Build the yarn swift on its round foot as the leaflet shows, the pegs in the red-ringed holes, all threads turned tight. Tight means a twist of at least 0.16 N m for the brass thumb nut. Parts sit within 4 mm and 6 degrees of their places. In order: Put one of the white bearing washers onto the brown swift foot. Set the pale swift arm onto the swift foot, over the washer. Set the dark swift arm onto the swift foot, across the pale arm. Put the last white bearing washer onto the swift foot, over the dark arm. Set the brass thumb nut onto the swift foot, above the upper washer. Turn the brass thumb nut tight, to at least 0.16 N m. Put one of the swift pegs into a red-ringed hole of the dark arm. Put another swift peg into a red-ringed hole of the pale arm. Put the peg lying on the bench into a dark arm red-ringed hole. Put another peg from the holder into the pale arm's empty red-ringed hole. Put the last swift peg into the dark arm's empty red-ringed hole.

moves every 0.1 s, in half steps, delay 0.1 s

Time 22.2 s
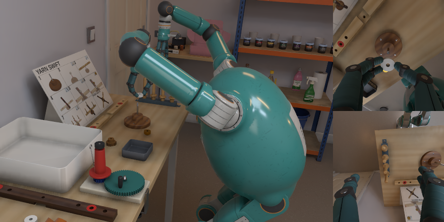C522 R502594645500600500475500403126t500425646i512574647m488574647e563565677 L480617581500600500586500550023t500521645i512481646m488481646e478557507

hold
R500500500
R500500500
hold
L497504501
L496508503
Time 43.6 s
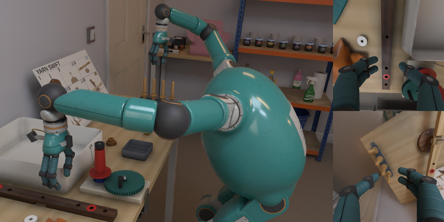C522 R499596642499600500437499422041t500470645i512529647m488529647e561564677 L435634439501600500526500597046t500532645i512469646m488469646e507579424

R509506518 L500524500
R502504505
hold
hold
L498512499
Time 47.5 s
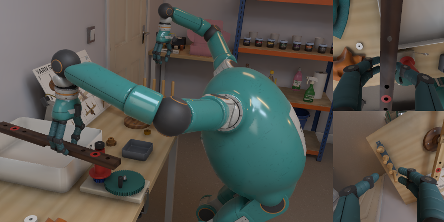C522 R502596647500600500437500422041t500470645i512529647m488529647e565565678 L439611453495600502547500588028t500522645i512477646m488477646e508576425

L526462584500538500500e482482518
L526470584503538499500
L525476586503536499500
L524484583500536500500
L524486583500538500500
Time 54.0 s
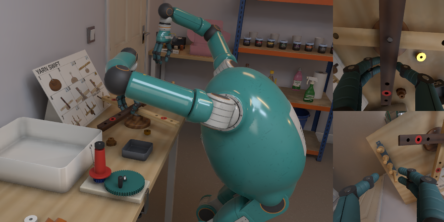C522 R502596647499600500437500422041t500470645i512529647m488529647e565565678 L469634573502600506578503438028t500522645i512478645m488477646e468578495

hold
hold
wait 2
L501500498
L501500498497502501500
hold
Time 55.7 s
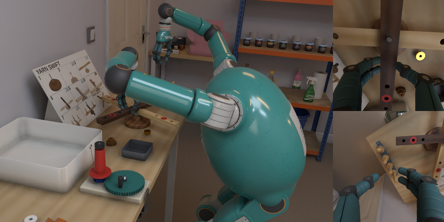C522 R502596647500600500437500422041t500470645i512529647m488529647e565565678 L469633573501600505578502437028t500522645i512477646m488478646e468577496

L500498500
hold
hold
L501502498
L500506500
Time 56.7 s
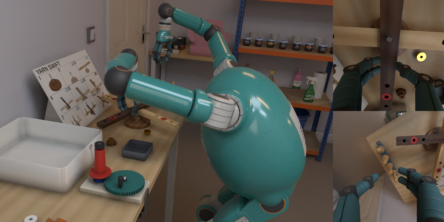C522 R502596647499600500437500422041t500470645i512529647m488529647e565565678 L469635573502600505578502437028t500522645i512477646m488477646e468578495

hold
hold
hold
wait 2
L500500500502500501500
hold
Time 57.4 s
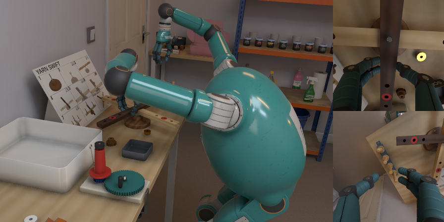C522 R502596647500600500437500422041t500470645i512529647m488529647e565565678 L469635573502600505578502437028t500522645i512478646m488477646e468578495

L498500499502498501500
L497500501
L499502502
L501500503500502500500
L503498504
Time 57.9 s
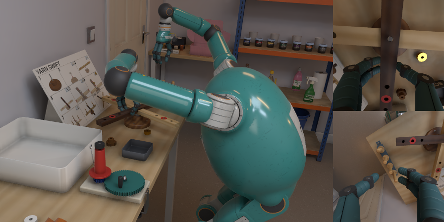C522 R502596647500600500437500422041t500470645i512529647m488529647e565565678 L469635573501600506578503438028t500522645i512478646m488478646e468579495

L504498502500502500500
L504498502500500500500
L504498502500498500500
L503498499
L503500499
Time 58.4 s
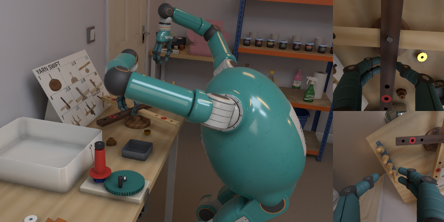C522 R502596646500600500437500422041t500470645i512529647m488529647e565565678 L469635573501600505578503438028t500522645i512478646m488478646e468578495

L503500499501502498500
L501500498501504498500
L500498500
hold
hold
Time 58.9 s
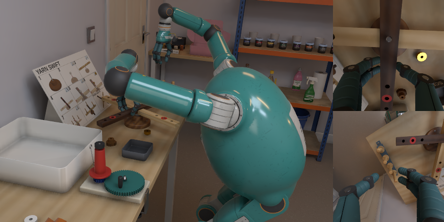C522 R502596647500600500437500422041t500470645i512529647m488529647e565565678 L469636573502600506578502437028t500522645i512477646m488478646e468579495

L500500500
L500504500
L500506500500498500500
L502506501
L502504501
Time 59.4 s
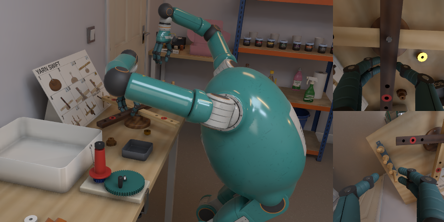C522 R502596647500600500437500422041t500470645i512529647m488529647e565565678 L469636573502600506578502437028t500522645i512477646m488478646e468579495

hold
hold
hold
L499500502t500486496i500512496m500511497
Lt500501500i500501500m500501500
Lt500501500i500498500m500499500
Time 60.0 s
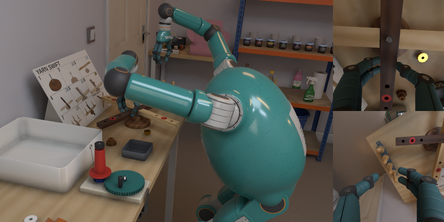C522 R502596647500600500437500422041t500470645i512529647m488529647e565565678 L469637573502600505578502438028t500523645i512477646m488478646e467579495

Lt500502500i500497500m500497500
Lt500502500i500496500m500496500
Lt500503500i500496500m500496500
Lt500504500i500498500m500498500
Li500498500m500498500
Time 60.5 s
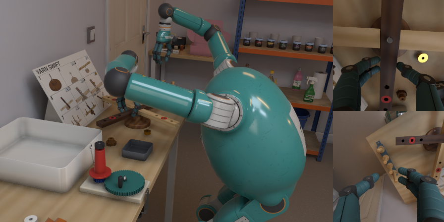C522 R502596647499600500437500422041t500470645i512529647m488529647e565565678 L469637573502600506578502437035t500526646i512474646m488474646e467579495

hold
Lt500501500
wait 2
L500480500497500501500
L501460498496500503500
L498456486496496503500
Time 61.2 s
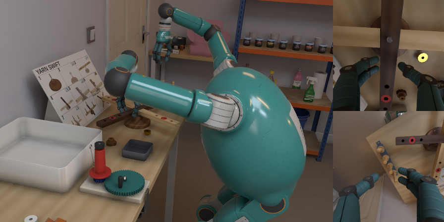C522 R502596647500600500437500422041t500470645i512529647m488529647e565565678 L469637573502600505578502438041t500530646i512471646m488471646e468579496

L490464466495490502500
L481470439496484500500
L473474418496478500500e509482431
L469478405496474500500e514484418
L471478401498472499500e518488413
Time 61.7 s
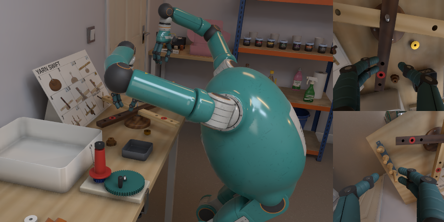C522 R502596647499600500437500422041t500470645i512529647m488529647e565565678 L466627564500600502583501445041t500530646i512471646m488471646e469573486

L469482400500472500500
L467486399500472500500
L469486400498472499500
L470488398498472499500
L470490398500472500500e539500425
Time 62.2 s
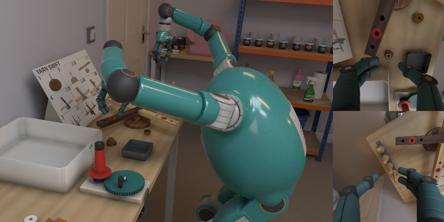C522 R502596647499600500437500422041t500470645i512529647m488529647e565565678 L456621534500600501596501471041t500530646i512471646m488471646e476572462

L468490397500472500500e542496432
L467490399500472500500
L469492400498472499500
L470496398497472501500
L468496397499472502500
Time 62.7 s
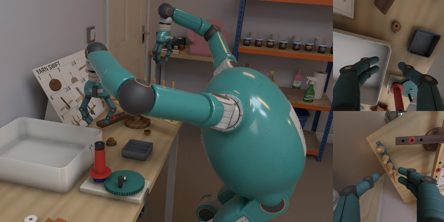C522 R502596647499600500437500422041t500470645i512529647m488529647e565565678 L448619507500600501600500497041t500530646i512471646m488471646e486573444

L468498397500472500500
L469500400500472500500
L469502400498472499500
L469502400498472499500
L469504400500472500500
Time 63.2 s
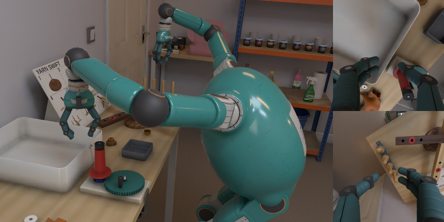C522 R502596647499600500437500422041t500470645i512529647m488529647e565565678 L439618480500600501597500523041t500530646i512471646m488471646e495576433

L469508400499472502500e521500484
L469512400497472501500
L469512400499472502500
L469520400500472500500
L469524400500472500500
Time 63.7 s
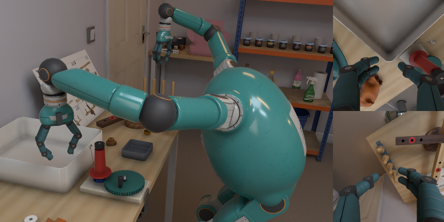C522 R502596647499600500437500422041t500470645i512529647m488529647e565565678 L430621452500600501588500548041t500530646i512471646m488471646e500577430

L471532405498474499500
L471542410497476501500
L474556421499478502500
L480564437499482502500
L488558461497490501500
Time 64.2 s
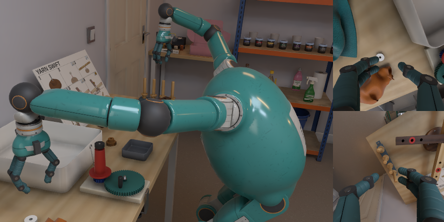C522 R502596647499600500437500422041t500470645i512529647m488529647e565565678 L422629429500600501575500566041t500530646i512471646m488471646e496581431

L493544483497496501500
L497524496
hold
hold
hold
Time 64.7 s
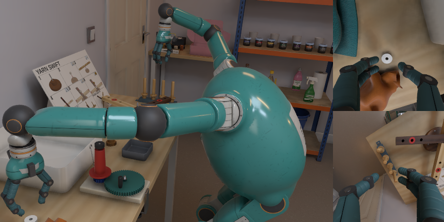C522 R502596647499600500437500422041t500470645i512529647m488529647e565565678 L420641422500600500571500571041t500530646i512471646m488471646e494584432

L499516497
L498534495
L498540495501500498500e494508504
L499534497e498502504
L500528500
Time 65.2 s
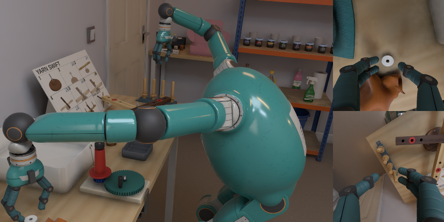C522 R502596647499600500437500422041t500470645i512529647m488529647e565565678 L419646421500600500571500571041t500530646i512471646m488471646e493586432

L500524500
L500514500
hold
L500502500
Li500500501
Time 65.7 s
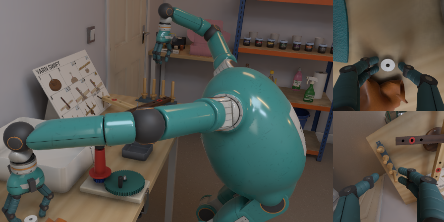C522 R502596647499600500437500422041t500470645i512529647m488529647e565565678 L419651421500600500571500571042t500530646i512471646m488471646e493587432

Lt500496500i500503501m500503501
Lt500495500i500504500m500504500
Lt500495500i500505500m500505500
Lt500495500i500505500m500505500
Lt500495500i500505500m500505500
Lt500495500i500505500m500505500
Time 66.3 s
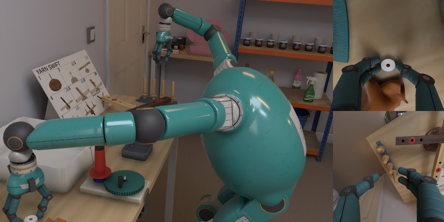C522 R502596647499600500437500422041t500470645i512529647m488529647e565565678 L419651421500600500571500571031t500524646i512475647m488477647e493587432

Lt500495500i500505500m500505500
Lt500500499i500505500m500500499
Li500505500
Lt500496499i500501499m500503499
Lt500490498i500504499m500507499
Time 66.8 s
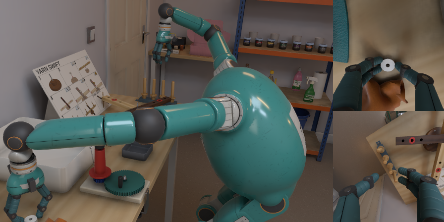C522 R502596647499600500437500422041t500470645i512529647m488529647e565565678 L419651421500600500571500571027t500523645i512480647m488478646e493587432

Lt500486496i500507498m500510498
Lt500486495i500510497m500511497
Lm500512497
hold
hold
L500490500
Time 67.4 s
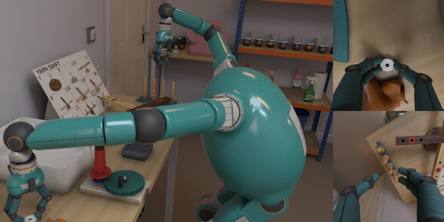C522 R502596647499600500437500422041t500470645i512529647m488529647e565565678 L419651421500600500571500571023t500519645i512480646m488479647e493587432

L500474500
L502448505502496501500
L504430515502494501500
L511422532500488500500
L515422547498482499500
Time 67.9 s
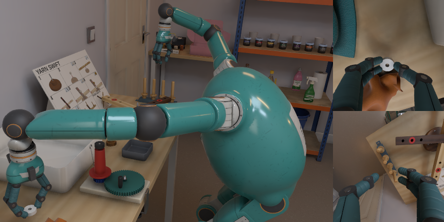C522 R502596647500600500437500422041t500470645i512529647m488529647e565565678 L420641423500600501569500572023t500519645i512480646m488479647e494584432

L518428562498478499500
L520438572500474500500
L523450580500470500500
L524458583500468500500
L527466587500468500500
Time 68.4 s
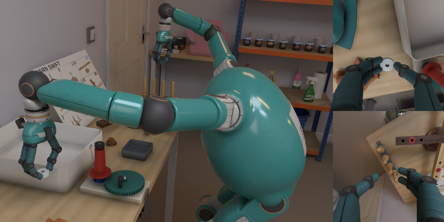C522 R502596647500600500437500422041t500470645i512529647m488529647e565565678 L425623440499600500552500585023t500519645i512480646m488479647e498578430

L526474588500466500500
L524482587502468501500t500488496m500512495
L524492583503470499500e496486509
L518504562501476498500e496490507
L510510538500484500500
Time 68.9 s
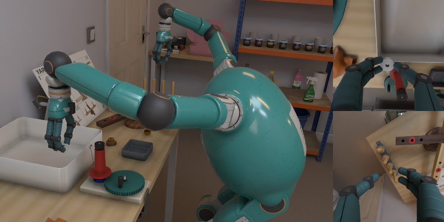C522 R502596647500600500437500422041t500470645i512529647m488529647e565565678 L432617463499600500525500597023t500520645i512480646m488480646e498576431

L505510518
hold
L500500500503500499500
hold
hold
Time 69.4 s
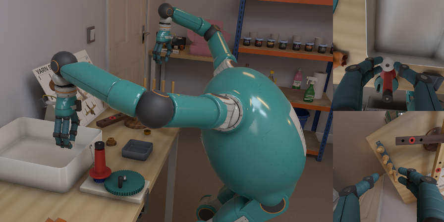C522 R502596647499600500437500422041t500470645i512529647m488529647e565565678 L434618468500600500518500598023t500520645i512480646m488480646e498575432

hold
B500498500
B499494500
B498490500
B498486500
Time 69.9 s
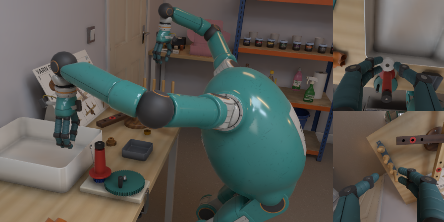C522 R502596648500600500437500422041t500470645i512529647m488529647e565565679 L434619469500600501518499598023t500520645i512480646m488480646e498575433

B497482500
B496478500
B496475500
B496472500
B495470500
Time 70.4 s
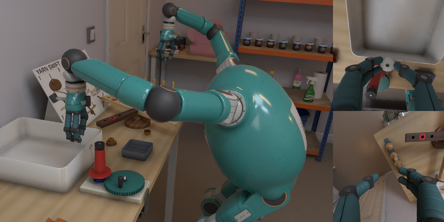C522 R507596658499600500437500422041t500470645i512529647m488529647e569565688 L439618480500600501518499598023t500520645i512480646m488480646e502575442

B494468500
B494465500
B494463501
B494462501
B494462500
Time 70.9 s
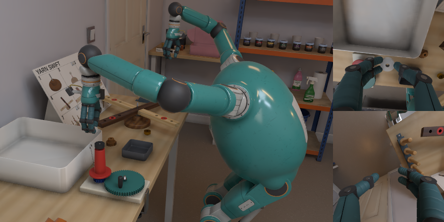C522 R515596675499600500438500422041t500470645i512529647m488529647e577565705 L447618497500600501518499598023t500520645i512480646m488480646e510575459

B494462500
B493462500
B493462500
B494463500
B495465500
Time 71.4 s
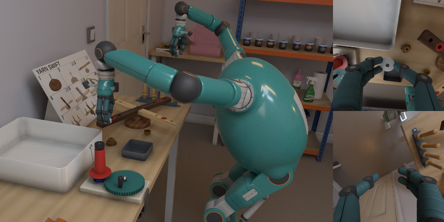C522 R524596695499600500438500422041t500470645i512529647m488529647e585565724 L456618516500600501518499598023t500520645i512480646m488480646e519575478

L498502499 B495467500
B495470500
B495472500
B495475500
B496478500
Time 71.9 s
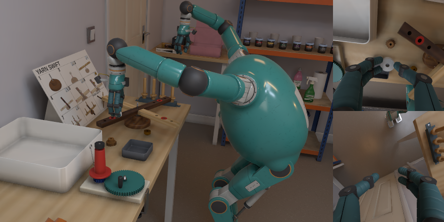C522 R530596709499600500438500422041t500470645i512529647m488529647e592565740 L462618530500600501518499598023t500520645i512480646m488480646e526575494

B497482500
B498486500
B499490501
B499494501
hold
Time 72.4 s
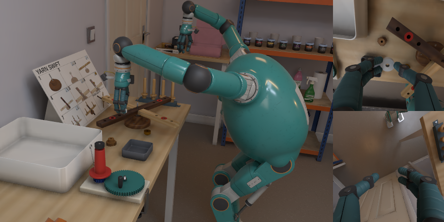C522 R534596718499600500438500422041t500470645i512529647m488529647e596565749 L466618539500600501518499598023t500520645i512480646m488480646e530575502

hold
hold
hold
hold
hold
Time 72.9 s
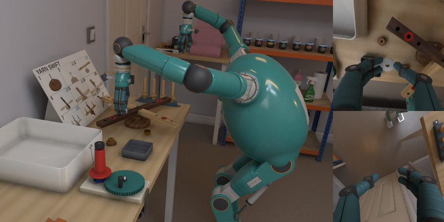C522 R534596718500600500438500422041t500470645i512529647m488529647e596565749 L466618539500600501518499598023t500520645i512480646m488480646e530575503

hold
L506488519500494500500
L513476542498488499500
L518474571497482501500
L524482592499476502500
L529488601500474500500
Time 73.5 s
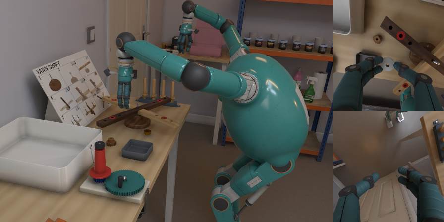C522 R534596718500600500438500422041t500470645i512529647m488529647e596565749 L469615547500600500510500600023t500520645i512480646m488480646e528574505

L530492602500472500500
L529498604500470500500e468482542
L528502603502472501500e469480545
L526508593502476501500
L521516575501478498500
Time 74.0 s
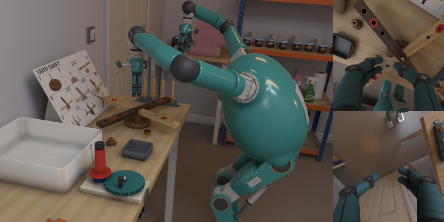C522 R534596718500600500438500422041t500470645i512529647m488529647e596565749 L477613575499600500484500599023t500520645i512480646m488480646e519570516

L513522546501486498500
L506526519
L503518504502498501500
L500506500
hold
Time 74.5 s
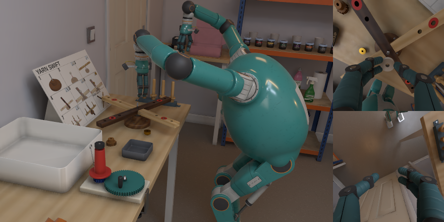C522 R534596718500600500438500422041t500470645i512529647m488529647e596565749 L480618586500600500474500596023t500520645i512480646m488480646e515571521

hold
L498502499
L496506498
L495508497
L492508498
L492510498
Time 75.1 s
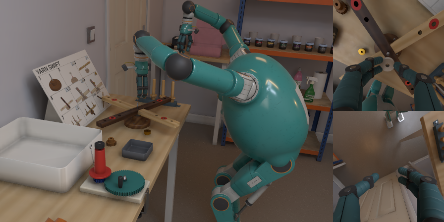C522 R534596718499600500438500422041t500470645i512529647m488529647e596565749 L480619586500600500473500596023t500520645i512480646m488480646e515571521

L494510499
L495508497
L495508497
L496510498
L496510500
